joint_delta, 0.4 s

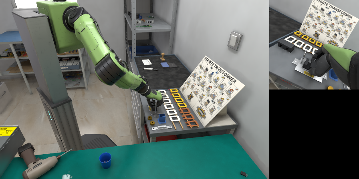R joints -47 67 114 -39 101, 319 -427 888, 12 13 -98, 81 -59 2, 26, tips 15 26 125, 24 66 126, 6 67 125, -10 39 60. Torso joints 821. Base. Camera -313 -947 1519, 57 62 -54, 74 -68 -1

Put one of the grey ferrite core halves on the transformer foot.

R500500500500500513t500494500i500508500m500507500r500501504 B500500500
